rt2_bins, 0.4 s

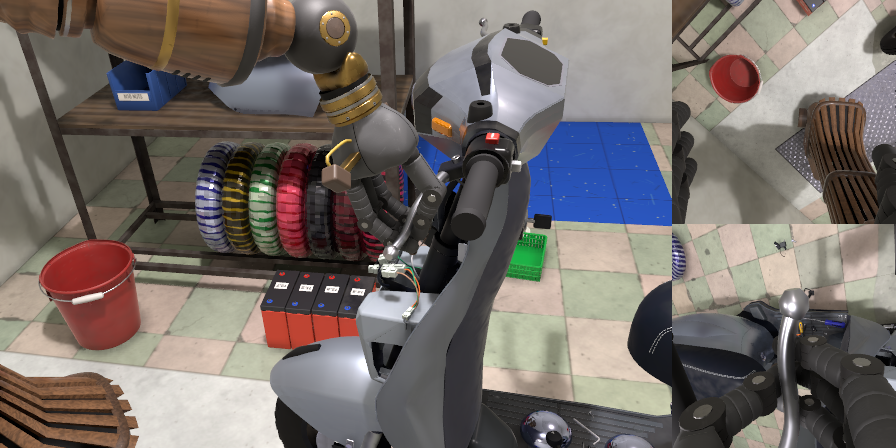R 518 -720 976, 25 -32 -91, -53 74 -40, 0, tips 0 -2 142, 23 2 144, 0 9 147, -23 -2 143. L 436 371 1162, 0 0 -100, 0 -100 0, 126, tips 0 76 145, 23 -74 147, 0 -74 147, -23 -74 147. Camera 155 -1190 1363, 41 74 -53, 84 -53 -8

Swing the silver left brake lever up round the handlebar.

0 127 128 129 128 128 128 255 128 132 124 128 125 126 128 125 126 128 125 126 128 128 128 128 128 128 0 128 128 128 128 128 128 128 128 128 128 128 128
